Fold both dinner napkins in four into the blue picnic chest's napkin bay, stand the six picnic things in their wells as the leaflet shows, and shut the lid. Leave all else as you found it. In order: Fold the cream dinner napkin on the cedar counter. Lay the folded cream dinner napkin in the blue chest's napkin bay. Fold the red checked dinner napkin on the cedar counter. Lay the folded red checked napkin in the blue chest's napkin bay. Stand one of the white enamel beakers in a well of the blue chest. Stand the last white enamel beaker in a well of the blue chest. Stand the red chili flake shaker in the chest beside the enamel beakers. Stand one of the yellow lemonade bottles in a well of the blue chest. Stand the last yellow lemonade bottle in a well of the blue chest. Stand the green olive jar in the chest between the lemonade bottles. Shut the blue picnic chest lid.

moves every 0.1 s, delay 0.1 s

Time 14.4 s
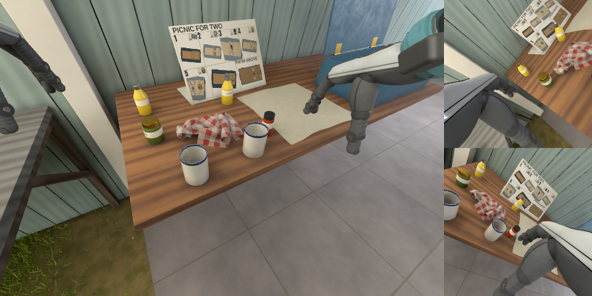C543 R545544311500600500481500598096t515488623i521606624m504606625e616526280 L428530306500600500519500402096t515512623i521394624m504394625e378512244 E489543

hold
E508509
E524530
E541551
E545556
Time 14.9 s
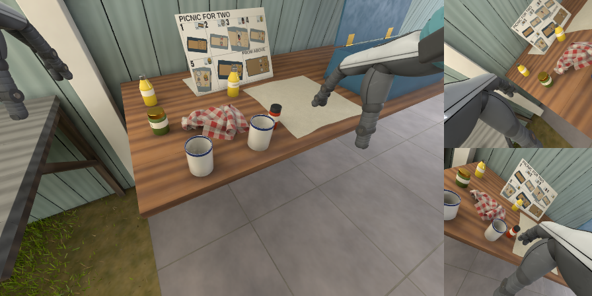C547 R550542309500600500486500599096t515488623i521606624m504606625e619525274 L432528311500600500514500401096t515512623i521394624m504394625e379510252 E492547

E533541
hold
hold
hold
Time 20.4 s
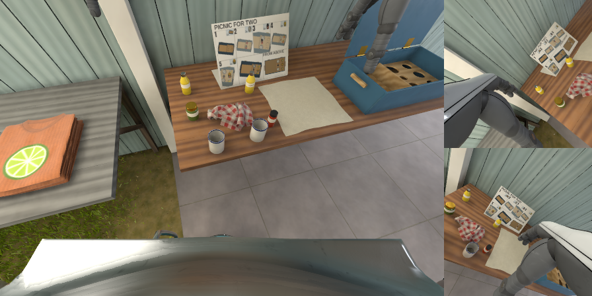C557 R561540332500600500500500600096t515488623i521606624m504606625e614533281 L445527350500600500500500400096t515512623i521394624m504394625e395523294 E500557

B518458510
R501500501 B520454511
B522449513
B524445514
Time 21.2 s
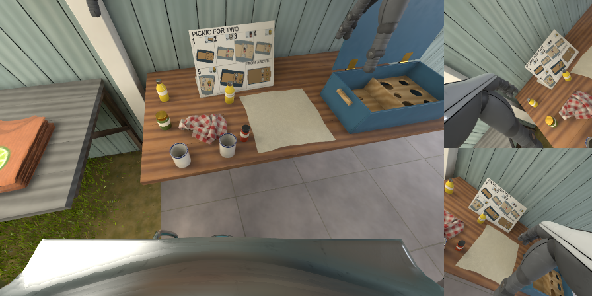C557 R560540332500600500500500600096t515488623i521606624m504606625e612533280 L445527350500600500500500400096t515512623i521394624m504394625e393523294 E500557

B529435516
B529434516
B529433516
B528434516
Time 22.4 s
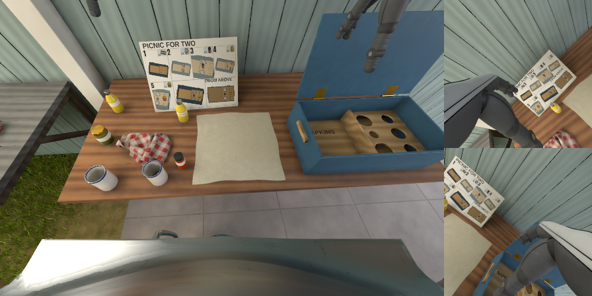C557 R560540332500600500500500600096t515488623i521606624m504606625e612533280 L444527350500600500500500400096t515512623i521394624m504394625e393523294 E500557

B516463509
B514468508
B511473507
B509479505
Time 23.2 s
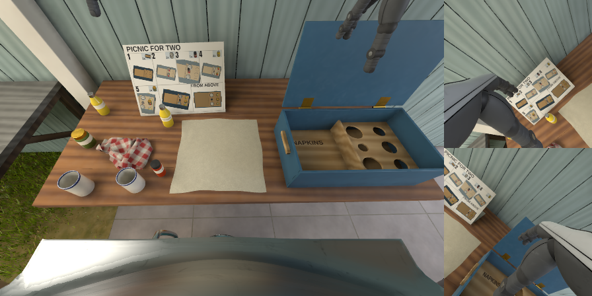C557 R560540332500600500500500600096t515488623i521606624m504606625e614533281 L444526350500600500500500400096t515512623i521394624m504394625e396523294 E500557

hold
hold
hold
R497508501t500503501i500497501m500497500e503500497 L502509500t500497501i500503501m500503500e494501498
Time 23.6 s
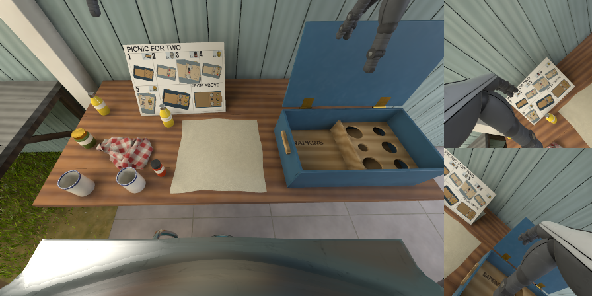C557 R560540332500600500500500600096t515488623i521606624m504606625e615533282 L445526350500600500500500400096t515512623i521394624m504394625e396523294 E500557

R493518502500499500500t500508501i500492501m500491500e504501495 L504521499500501500500t500492501i500508501m500509500e490505495
R487532504500498500500t500512501i500489501m500488500e503509497 L506536498500502500500t500489501i500511501m500512500e489515494
R483543506500497500500t500511500i500488500m500488500 L509548497500502500500t500489500i500512500m500512500e489523495
R482548507t500511500i500489500m500488500 L510555497500502500500t500489500i500511500m500512500
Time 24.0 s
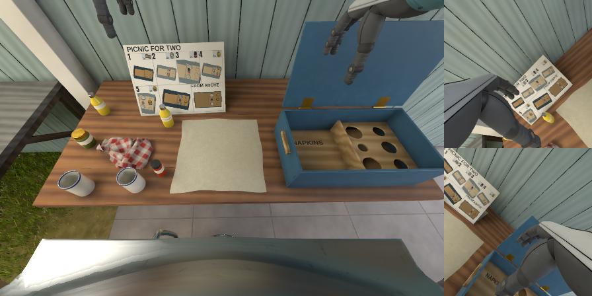C557 R557550333500600500498500600084t515497625i521596626m504597625e616535281 L447538350500600500498500400084t515503624i521404626m504403625e393525293 E500557

R482549506500498500500t500512500i500489500m500488500 L510556497500502500500t500488500i500511500m500512500
R481549505500497501500t500513500i500488500m500488500 L510556497500502499500t500487500i500512500m500512500
R481549505500497501500t500502500i500500499m500499500 L510556497500503499500t500498500i500500499m500501500
R481549506501497500500t500509500i500495500m500497500 L510556497500503500500t500491500i500505500m500502500
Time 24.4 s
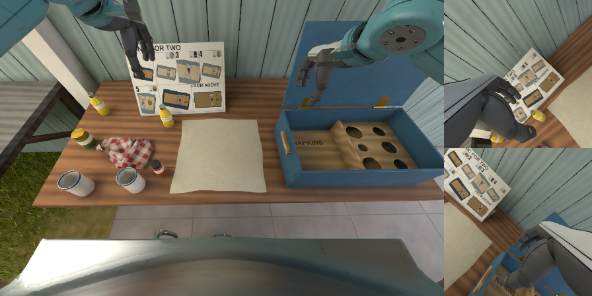C557 R549571336500600499494501600056t515511624i521582626m504582625e614544282 L451561348500600500495500400056t515489624i521418626m504418625e390537291 E500557

R481549506501497500500t500501500i500498500m500498500 L510556496500502500500t500499500i500502500m500502500
R482549506500497500500t500504500i500495500m500495500 L510556496500502500500t500496500i500505500m500505500
R482549506t500499500i500499500m500498500 L510555497500502500500t500498500i500504500m500505500
R481549506500498500500t501513498i500492499m500496499 L510555497500503500500t500491499i500506499m500503499
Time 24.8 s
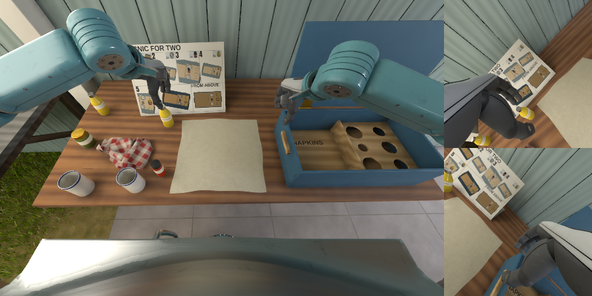C557 R541592338500600499490501600051t515514624i521579625m504580625e610555283 L455585347500600500492500400051t515486624i521421625m504420625e389550288 E500557

R481549506501497500500t500501500i500498500m500498500 L510556497t501478496i500514498m500506498
R481549506501497501500t500507500i500495500m500496500 L510556497500502500500t500499500i500501500m500501500
R482549506500497501500t499496501i500502501m500499501 L510556496500503500500t500506501i500496501
R482549506500497500500 L510556496
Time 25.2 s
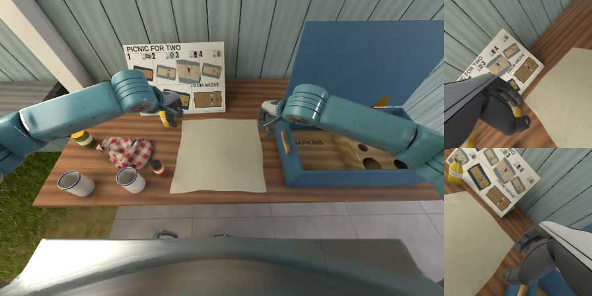C557 R533613341500600499486501599042t515520624i521575625m504577625e603566284 L459609345500600500488499401034t516475623i521428625m504424624e392561286 E500557

R481548506i500502500m500501500 L510556497501502499500e510523494
R481548506501498500500 L510555497501503499500
R483549505501497500500e479518500 L509555497
R488550504e482517498 L507554498500501500500
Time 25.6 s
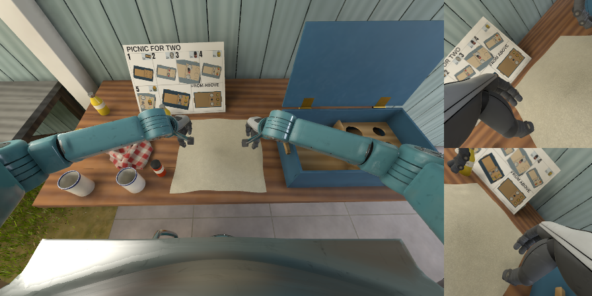C557 R525634343500600500483500599046t515517625i521577625m504577625e594576284 L464633344500600500485500401046t515483625i521423625m504423625e396571283 E500557

R494547502 L503550499
R498535500500500501500 L501535499
R500520500 L500520499
R500510500 L500511500
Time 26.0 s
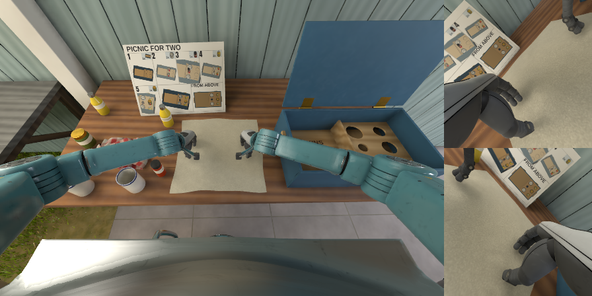C557 R522651344500600500481500598046t515517625i521577625m504577625e588582282 L465650343500600500484500401046t515484625i521423625m504423625e402580281 E500557

R501507500 L500507500
hold
R501505500t501500500
hold
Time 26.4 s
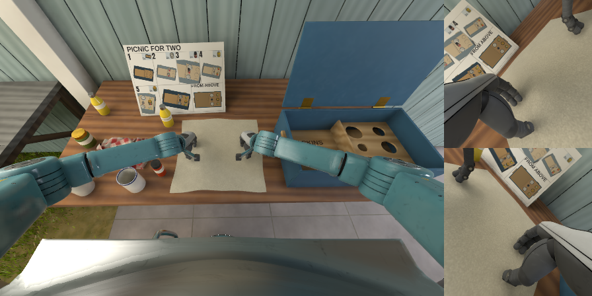C557 R522652345499600500481500598046t514516625i521577625m504577625e587583282 L465652344500600500484500401046t515484624i521423625m504423625e403581281 E500557

hold
Rt501503500i500497500m500498500 Lt500496500i500503500m500502500
Rt501505500i500495500m500495500 Lt500494500i500505500m500505500
hold
Ri500495500m500496500 Li500505500m500505500
Rt501505500i500495500m500496500 L499505500t500494500i500505500m500505500
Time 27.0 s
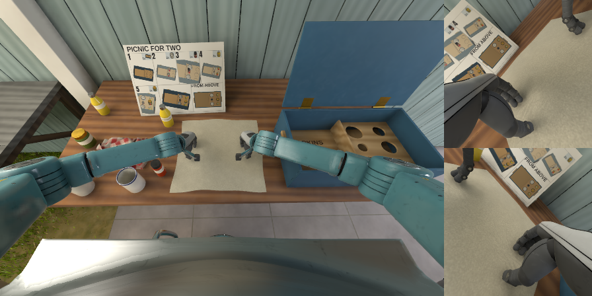C557 R522652345499600500481500598042t514517625i521573625m504573625e587583283 L465652344500600500484500401041t515483625i521426625m504427625e403581281 E500557

Rt501506500i500495500m500496500 Li500505500m500505500
Ri500495500m500496500 Li500505500m500505500
Rt501506500i500495500m500496500 Lt501493499i500505500m500505500
Rt501507500i500495500m500496500 Li500505500m500505500
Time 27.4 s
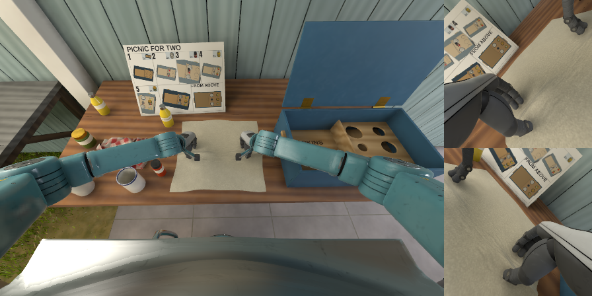C557 R522652345499600500481500598036t514518625i521568625m504569625e587583283 L465652344500600500484500401034t514481625i521431625m504432625e403581281 E500557

Ri500495500m500496500 Lt501493500i500506500m500505500
Rt501507500i500494500m500496501 Lt500495500i500506500m500505500
Rt501508499i500494499m500496500 Lt500496500i500506500m500505500
Rt501508500i500494500m500495500 Lt500495500i500506500m500505500
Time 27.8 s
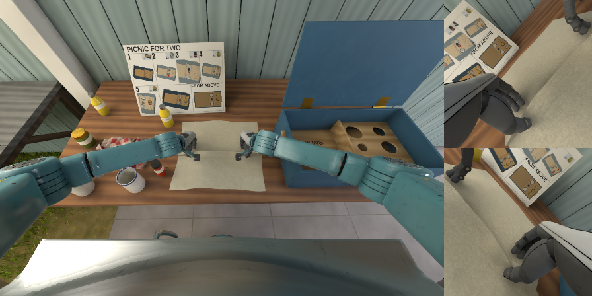C557 R522652345499600500481500598027t514522625i521563626m504564625e587583283 L465652344501600501484501401023t515475625i521436626m504438625e403581281 E500557

Rt501508500i500494500m500494500 Lt500494500i500507500m500505500
Rt500502500 Lt500494500i500507500m500505500
Ri500494500m500495500 Lt500494500i500507499m500505500
Ri500494500m500494500 Lt500494500i500508499m500505500
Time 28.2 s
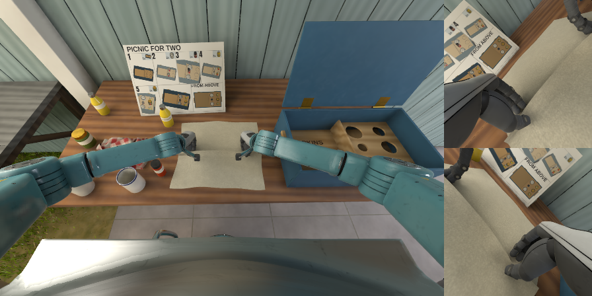C557 R522652345499600500481500598017t515526625i521556626m504558626e587583283 L465652344501600501484501401012t515470625i521442626m504444625e403581281 E500557

Ri500494499 Lt500494500i500507499m500505500
Ri500493498m500494499 Lt500494500i500506499m500505500
Rm500494500 Lt500493500i500505499m500505500
Rm500495500 Lt500492499
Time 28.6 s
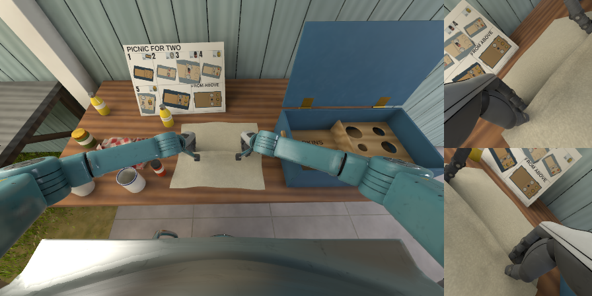C557 R522652345499600500481500598010t515526625i521549625m504552625e587583283 L465652344501600500484500401001t515466625i521450626m504450626e403581281 E500557

Rt501509498m500499499 Lt500490499
Rt502522494i498491496m500496497 Lt501488497i499505498m500503498
Rt503533488i497484492m501493495 Lt502475491i498513494m501507496
Rt504531487i498483491m501492495 Lt504464484i497521490m501511494
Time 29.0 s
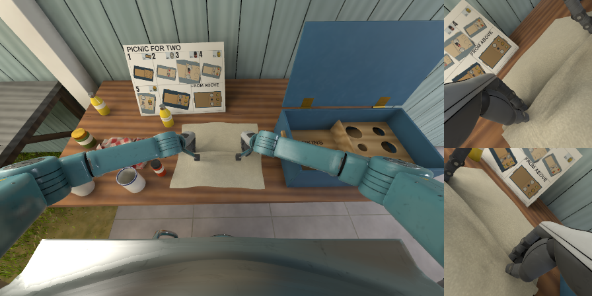C557 R522652345499600500481500598000t515532623i521546624m504548624e587583283 L465652344500600500484500401000t515465626i522451625m504452626e403581281 E500557

Ri498482490 Lt505461481i496522488m501512493
Rm499491495 Li495520489
Rt503531487 Li496521489
hold
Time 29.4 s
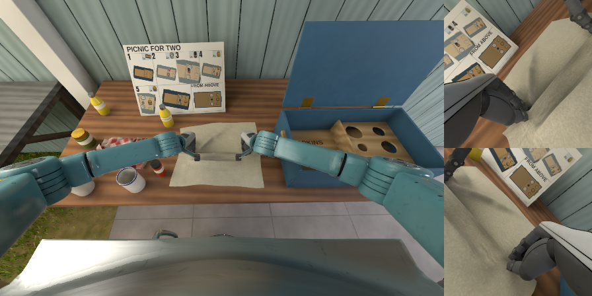C557 R522652345499600500481500598000t516533623i521546624m508548624e586583282 L465652344501600500484500401000t514463626i522452625m504453625e403581281 E500557

hold
R501495500i497481490 L498496500
R501483501 L498484501
R501465503 L499465504e490483507
R501453506t503532486i497480489m498490495 L499453506
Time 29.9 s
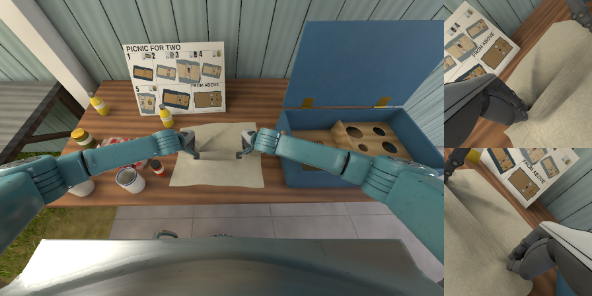C557 R522647344500600500482500598000t516533624i521546624m508547624e588582282 L465647343500600500484500401000t514462625i522452625m504453625e402580280 E500557

R500451516e504477516 L499451515
R499456527e497476520 L499456526
R499460536t504533486m502489495 L499460536
R499462541t504534486 L499462541
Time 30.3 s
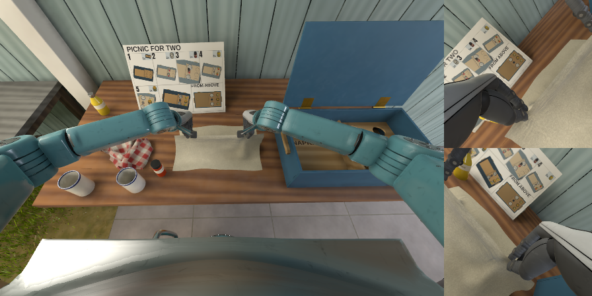C557 R522628353500600500482500598000t515533624i521546624m502546624e590574288 L465628352500600500484500401000t514462625i522452625m504453625e399571286 E500557

R499463542500500499500 L500463542
R498463542t504534485 L500464542
R498467537m500489493 L500468537
R498476528t504534485 L500475527
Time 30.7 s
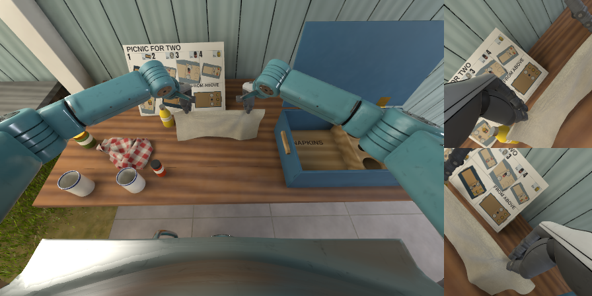C557 R521612370500600500482501598000t515533624i521546624m505547626e582565297 L465612369500600500484500401000t514462625i522452625m504453626e406563295 E500557

R499497503 L500497502
R500517478 L500518478e488508492
R502530463e521517485 L500530464
R501532461 L501532461
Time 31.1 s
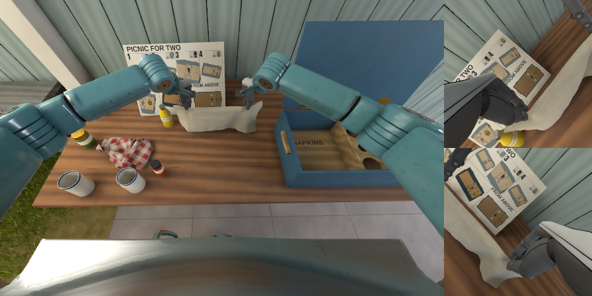C557 R521613368500600500482500598000t515533624i521547624m505547626e581564298 L465613368500600500484500401000t514462625i522452625m504453626e407561296 E500557

R501533460 L501533460
R501534460 L500533460
R500533460 L500533460
R500533460 L501533460
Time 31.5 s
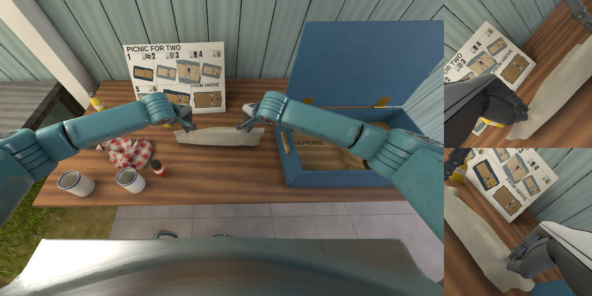C557 R522627352500600500482500598000t515533624i521547624m505547626e588572290 L465627351500600500484500401000t514462625i522452625m504453625e400569288 E500557

R501533461 L501533461e492516483
R501533461e509515482 L501533461
R501531461 L500532461499500501500
R500528462 L501529461
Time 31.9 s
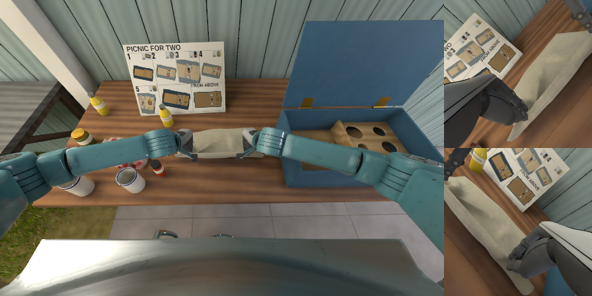C557 R522641335500600500482500598000t515533624i521547624m505547626e592580282 L465641334500600500484500401000t514462625i522452625m504453626e396576280 E500557

R501523463 L501523463
R501518466 L500517466
R501512474 L500511474
R500507483 L500507483
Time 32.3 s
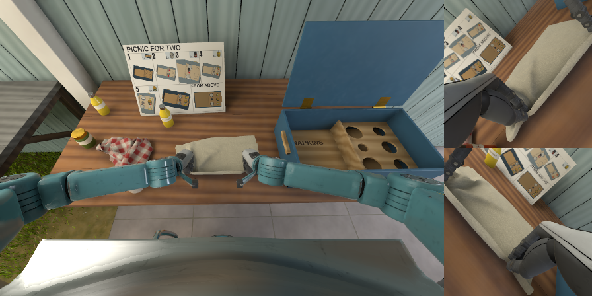C557 R522650320500600500482500598000t515533624i521547624m505547626e595586274 L466649319499600500484500401000t514462625i522452625m504453625e395582272 E500557

R500504492 L500504492
hold
hold
R500500500
Rt503533486i497480489 Lt505464483i496521489m501511494
